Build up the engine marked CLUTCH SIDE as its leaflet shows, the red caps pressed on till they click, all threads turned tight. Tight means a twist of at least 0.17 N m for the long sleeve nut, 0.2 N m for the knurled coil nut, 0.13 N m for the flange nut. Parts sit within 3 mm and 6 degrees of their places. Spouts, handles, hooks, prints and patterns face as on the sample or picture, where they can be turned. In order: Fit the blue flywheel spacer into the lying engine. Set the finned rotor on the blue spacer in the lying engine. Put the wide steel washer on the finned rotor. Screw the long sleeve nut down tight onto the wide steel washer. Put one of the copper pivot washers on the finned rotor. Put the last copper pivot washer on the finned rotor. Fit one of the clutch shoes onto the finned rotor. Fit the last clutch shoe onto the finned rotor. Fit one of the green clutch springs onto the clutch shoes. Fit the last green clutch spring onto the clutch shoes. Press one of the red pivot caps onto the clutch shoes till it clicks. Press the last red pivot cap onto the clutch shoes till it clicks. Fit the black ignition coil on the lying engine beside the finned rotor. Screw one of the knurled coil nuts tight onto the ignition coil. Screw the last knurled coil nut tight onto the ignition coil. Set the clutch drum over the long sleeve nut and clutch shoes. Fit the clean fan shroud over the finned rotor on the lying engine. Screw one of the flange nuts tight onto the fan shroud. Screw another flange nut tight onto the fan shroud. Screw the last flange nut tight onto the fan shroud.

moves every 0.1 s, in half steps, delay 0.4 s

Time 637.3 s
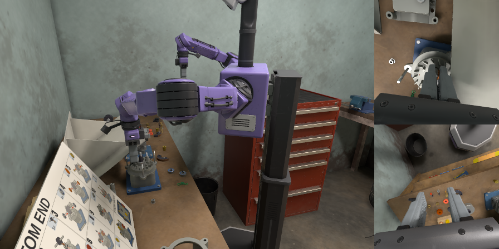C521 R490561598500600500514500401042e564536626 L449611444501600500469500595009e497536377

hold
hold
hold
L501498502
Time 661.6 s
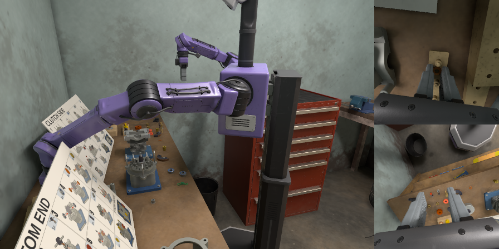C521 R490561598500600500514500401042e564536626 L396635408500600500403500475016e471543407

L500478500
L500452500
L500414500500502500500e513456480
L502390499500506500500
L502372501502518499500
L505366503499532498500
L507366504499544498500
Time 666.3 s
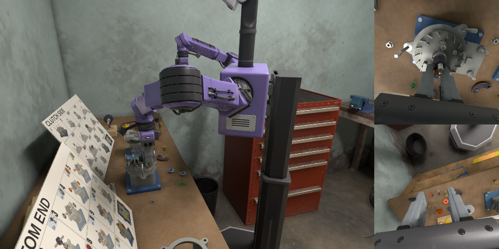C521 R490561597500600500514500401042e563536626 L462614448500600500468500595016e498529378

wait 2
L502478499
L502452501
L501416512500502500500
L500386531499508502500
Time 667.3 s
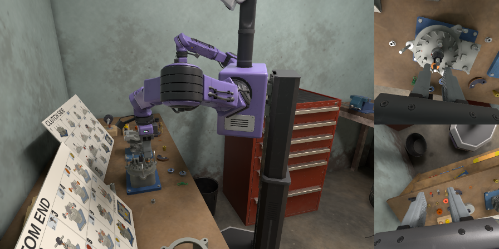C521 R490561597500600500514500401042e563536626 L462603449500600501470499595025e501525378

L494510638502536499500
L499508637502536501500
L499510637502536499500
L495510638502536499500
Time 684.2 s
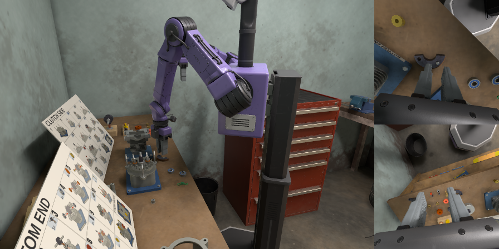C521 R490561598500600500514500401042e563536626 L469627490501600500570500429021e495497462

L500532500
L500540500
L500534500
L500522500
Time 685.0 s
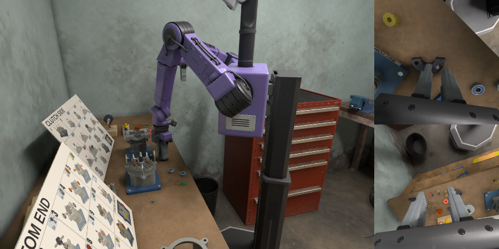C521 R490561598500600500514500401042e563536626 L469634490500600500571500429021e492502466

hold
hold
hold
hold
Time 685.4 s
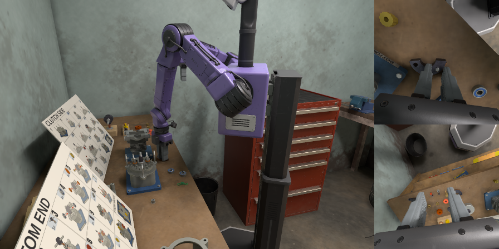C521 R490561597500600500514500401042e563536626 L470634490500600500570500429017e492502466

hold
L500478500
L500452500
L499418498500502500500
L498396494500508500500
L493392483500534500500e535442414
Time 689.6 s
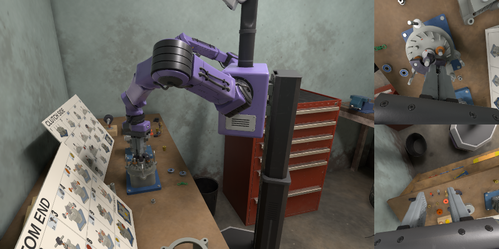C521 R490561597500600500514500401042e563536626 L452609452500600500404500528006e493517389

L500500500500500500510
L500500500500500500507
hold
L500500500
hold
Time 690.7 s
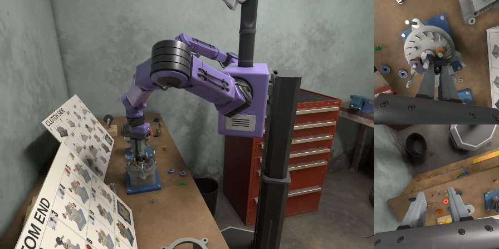C521 R490561597500600500514500401042e563536626 L452611452500600500404500528013e492517389

R434592455500486500476 L490386470500570500500e536512464
R431594452501486502500 L490384463499584498500e524538458
R431594452499484502500 L489386457499590498500e515548463
R431596452499486502500 L486390456499590498500e509542473
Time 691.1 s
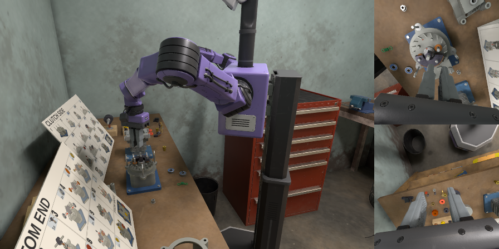C521 R482573592501600500521500402042e556537625 L451595450499600500409499541013e499516385

R432596454499486502500 L487396458500586500500e505526486
R432596454501486502500 L489412468498572501500
R432596454501484502500e427546466 L493434475498556501500
R434596455501486502500 L496460485498534501500
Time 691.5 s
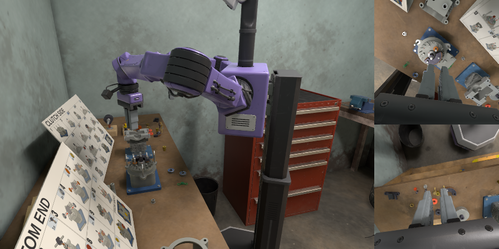C521 R470590583501600500530500404018e544541622 L449574443500600501442499581013e503523378

R439596458499486502500
R454586469
R470570479501494502500
R485544492
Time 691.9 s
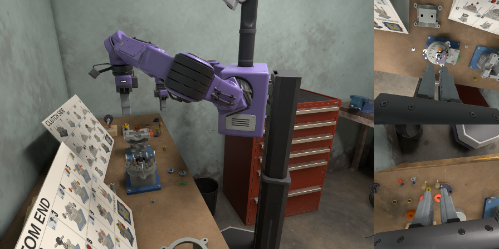C521 R459605576501600500537500407018e534546618 L448562439500600500473500596013e503524377

hold
R500504500
hold
hold
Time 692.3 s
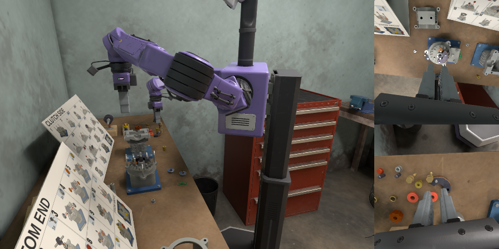C521 R452619571501600500542500409018e525553612 L448561438500600500477500597013e504523377

R501518502e502514501
R501538502e502524499
R503556503
R502558501
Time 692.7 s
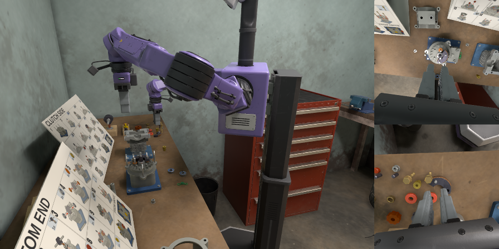C521 R451621571500600500542500409018e524554611 L448561438500600500477500597013e504523377

R502554499
R502542499
R500524500
hold
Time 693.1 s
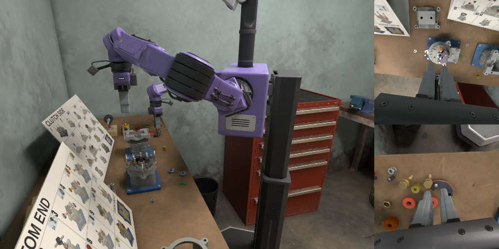C521 R452627571500600500542500409018e524557611 L448561438499600500477500597013e504523378

hold
hold
R502500499498500501482
hold
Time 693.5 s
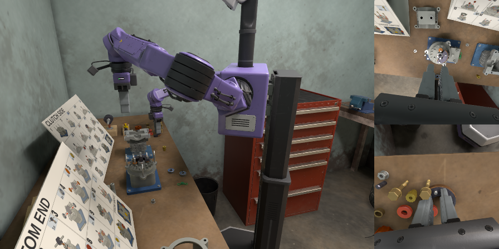C521 R452634571500600500542500409018e523560610 L448561438500600500477500597013e504523378

hold
R500500500
hold
hold
R499488496
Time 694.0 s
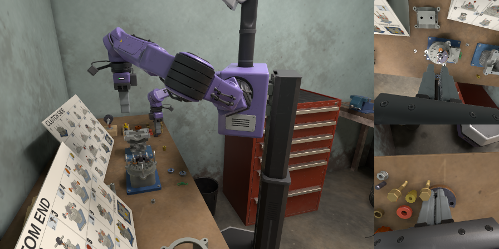C521 R452634571500600500542500409006e524560611 L448561438500600500477500597013e504523378

R498478492
R502476477e495494497
R510484460e492498494
R517492446e489502490
R519496441e484500486
R521500439e484500486
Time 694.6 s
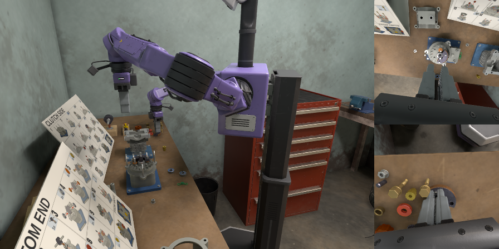C521 R452632570500600499542500409006e523559610 L448561438500600500477500597013e504523378

R521500439e484500486
R520506445
R517508454
R511516470
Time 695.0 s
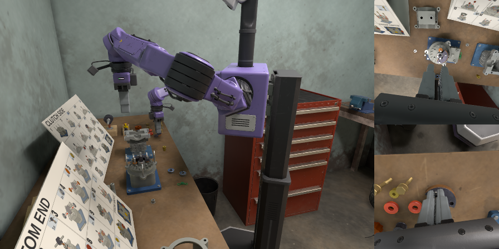C521 R455631560500600500542500409006e521559609 L448561438500600500477500597013e504523377

R505520486
R501516496
R500508500
hold
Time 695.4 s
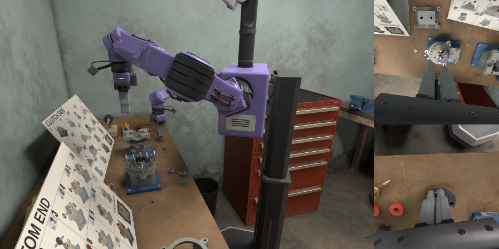C521 R458632551500600500542500409006e519559606 L448561438500600500477500597013e504523378

hold
R500500500500500500514
hold
hold
hold
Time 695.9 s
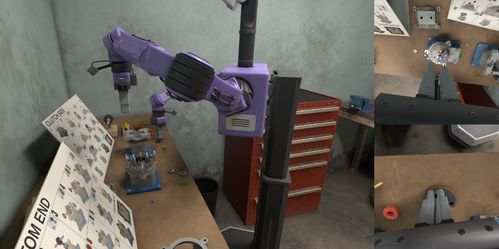C521 R458634551500600500542500409006e519560606 L448561438500600500477500597013e504523378

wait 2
R500484500500490500500
R502470501500474500500
R502466501500448500500e506494507
R504478501502428499500e505508503
R506490498502412499500e504516501
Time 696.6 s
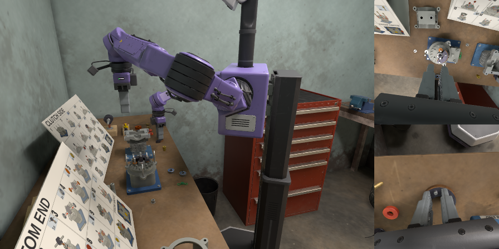C521 R458634551500600500542500409020e519560606 L448561438500600500477500597013e504523378

R504494499500406500500e507512504
R504496501500404500500
R504496501500404500500e505508503
R506496500500404500500
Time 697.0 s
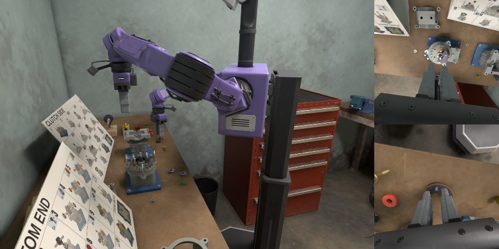C521 R458630551500600500564500423020e519559607 L448561438500600500477500597013e504523378

R506496500500404500500e507516502
R506498500500404500500
R504498499500404500500e507516502
R504498499500404500500
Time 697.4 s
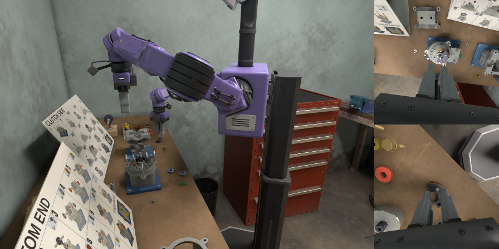C521 R459629551500600500596500471020e520561607 L448561438500600500477500597013e504523377

R504496499500404500500e507516502
R504496501500406500500
R506496500500412500500
R504496501501426502500e504510501
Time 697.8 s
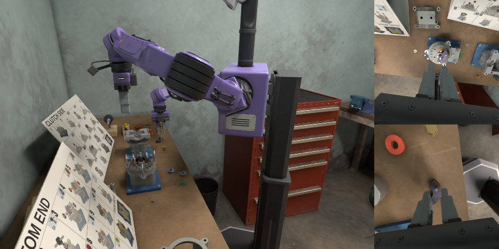C521 R460628551500600500596500529020e521564607 L448561438500600500477500597013e504523377

R504498499500444500500
R502500499500466500500
hold
R500500500
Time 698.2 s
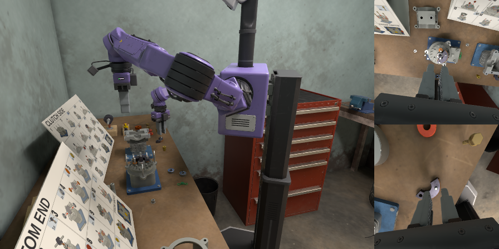C521 R461627551500600500560500580020e522566608 L448561438500600500477500597013e504523378

hold
hold
R500516500
R500532500
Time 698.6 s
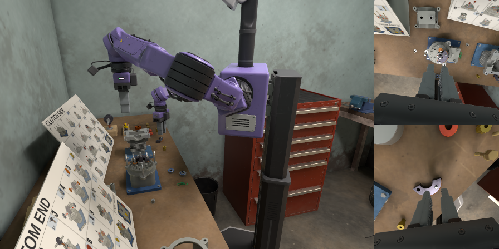C521 R461627551500600500542500591020e522567608 L448561438500600500477500597013e504523378

R502542499
R500534500
R500522500
hold
hold
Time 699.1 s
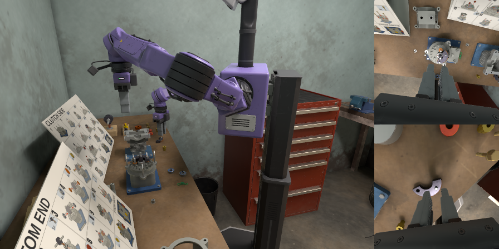C521 R461631551500600500542500591020e522568607 L448561438500600500477500597013e504523378

hold
R501500502500500500480
hold
hold
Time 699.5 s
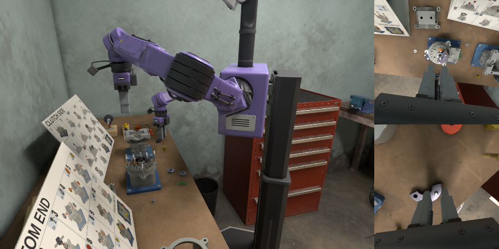C521 R461634551500600500543500591020e522570607 L448561438500600500477500597013e504523378

hold
hold
hold
R500480500e503498503
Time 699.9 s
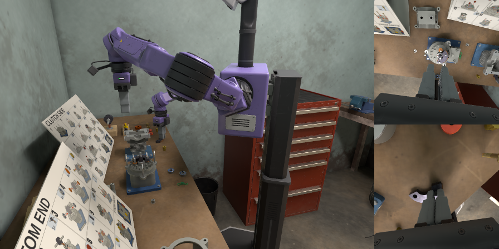C521 R461634551500600500542500591006e523570607 L448561438500600500477500597013e504523377

R500458500e501490504
R499426498
R500404500
R500388500
R500382500e494440508
R502382499e495444505
R502386499e494444502
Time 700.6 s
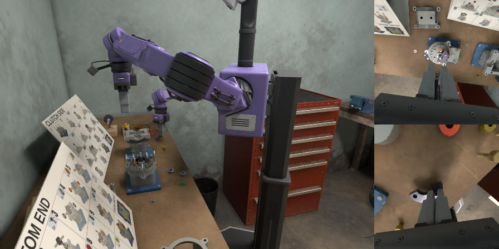C521 R461626551500600500543500591006e522565608 L448561438500600500477500597013e504523377

R500406500
R500428500
R500460500
hold
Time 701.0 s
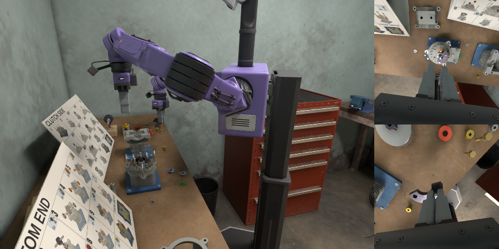C521 R461606551500600500543500591006e521555609 L448561438500600500477500597013e504523378

hold
hold
hold
B500500503
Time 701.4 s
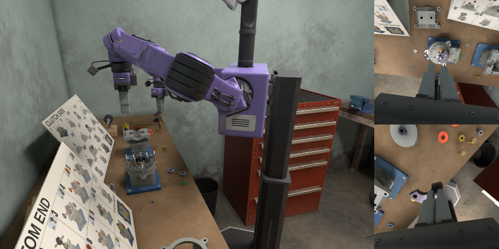C521 R461594551500600500543500591006e521549609 L448561438500600500477500597013e504523378

R500498500 B500500507
B500500513
B500500519
B500500525
B500500530
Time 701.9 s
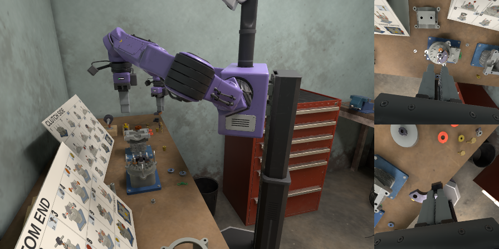C521 R461594550500600500542500591006e520549609 L448561438500600500476500597013e504523377

R500500498 B500500534
B500500539
L502500498 B500500544
B500500549
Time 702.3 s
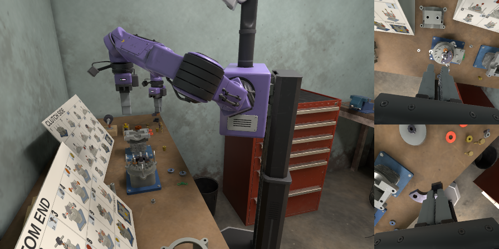C521 R458594544500600500537500593006e512549605 L451561431500600500471500596013e512523373

R502498498 B500500554
B500500558
B501500562
B501500566
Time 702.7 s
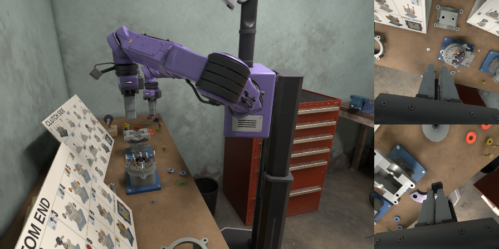C521 R452594530500600500526500597006e498549597 L459561417500600500460500592013e527524366

R500500500 B500500570
B500500573
B500500576
R502498498 B500500579
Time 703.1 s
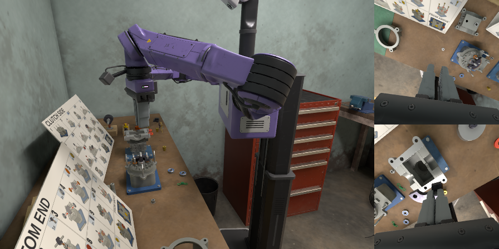C521 R448594512500600500511500599006e485549586 L471561401500600500447500585013e544524362

L502500501 B500500582
B500500584
B500500586
B500500587
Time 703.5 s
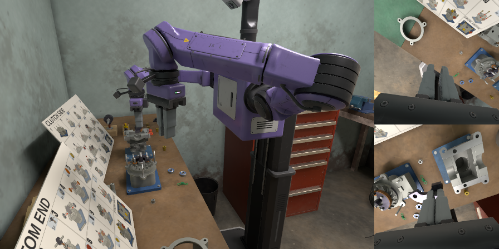C521 R446594486500600500490500600006e467549566 L492561382500600500430500572013e571524359

B501500589
B501500590
R500500500 B500500591
R500500500500498500500 B500500591
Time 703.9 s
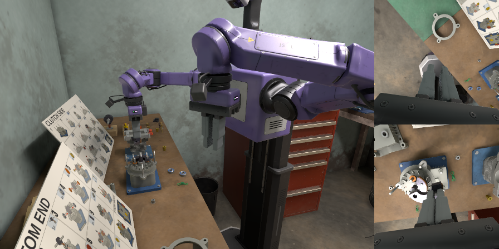C521 R452594452500600500464500593006e449549532 L524561365500600500413500550013e611524365

B500500591
B500500590
B500500589
B500500588
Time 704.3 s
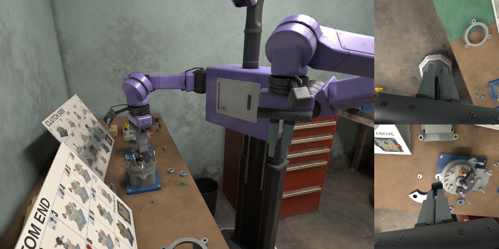C521 R465594423500600500441500581006e443549499 L558561358500600500403500526013e642524380

B500500588
B500500586
B501500584
B501500581
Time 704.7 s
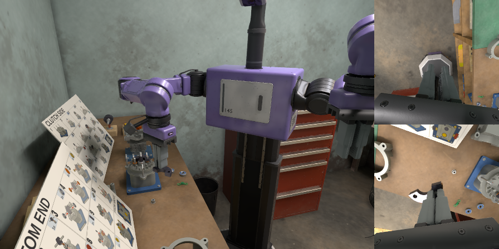C521 R484594401500600500424500564006e443549474 L589561358500600500400500504013e662524396

B500500578
B500500575
L500498502 B500500572
B500500569
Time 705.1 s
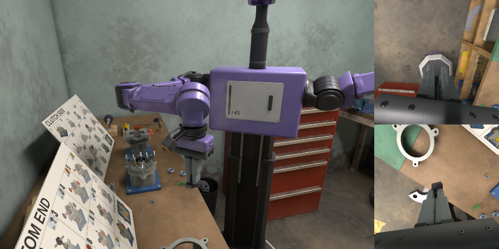C521 R512594380500600500409500541006e455549436 L625561369500600500403500476013e686524428

B500500565
B500500561
L498500500 B500500556
B500500552
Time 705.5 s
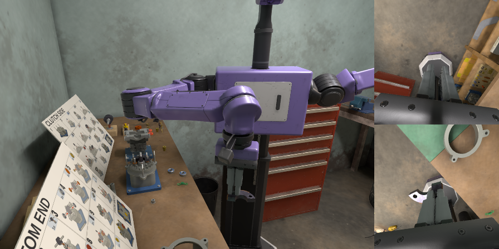C521 R537594370500600500402500520006e469549413 L649561383500600500410500456013e697524454

B501500547
R498498500 B500500543
R498500500 B500500538
L498498500 B500500533
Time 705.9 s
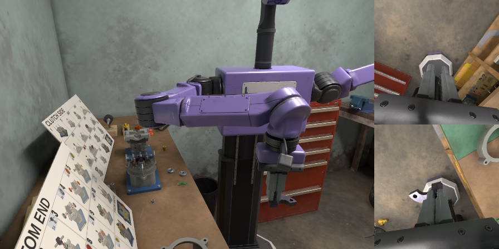C521 R556594367500600500400500505006e480549400 L665561397500600500418500442013e700524471

L498498500 B500500527
R498500499 B500500522
B500500517
R496498499501502498500 L498500499 B500500511
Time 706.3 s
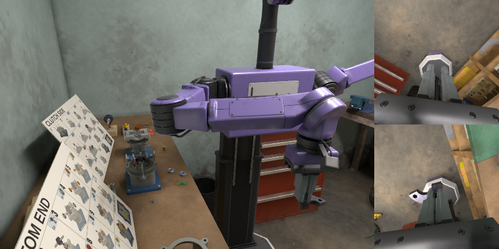C521 R573594366500600500400500491006e494549388 L677561411500600500427500431013e702524491

B500500506
L498500499 B497500502
B487500500
R499500502 B473500499
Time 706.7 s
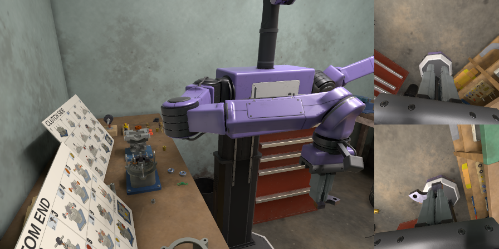C521 R580594366500600500401500485006e499549384 L681561417500600500431500427013e702523496

B460500500
B450500500
B442500501
R499498504498500499500 B436500501
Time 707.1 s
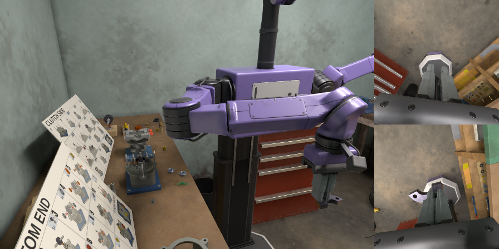C521 R581594367500600501401500485006e499549385 L682561418500600500432500427013e701523499

B434500501
B436500501
B440500501
B446500501
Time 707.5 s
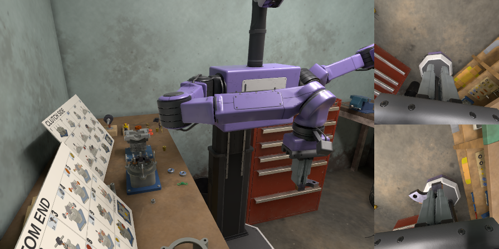C521 R573594390500600500401501485006e490549410 L674561441500600500432500427013e692523525

B456500500
B468500500
B481500500
B493500499
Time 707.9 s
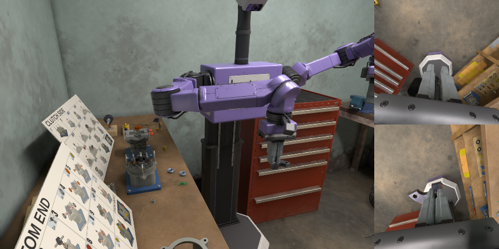C521 R566594412501600500401501485006e484549429 L667561464500600499432500426013e686523543

B500500492
B501500481
B500500469
R495498503500500500500 L493496502 B500500459
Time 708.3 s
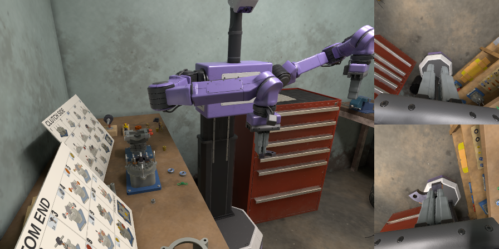C521 R561593426501600499401501485006e479549443 L662561478500600499432500426013e681523557

L493496502 B500500449
R496498501 B500500440
B500500432
B500500427
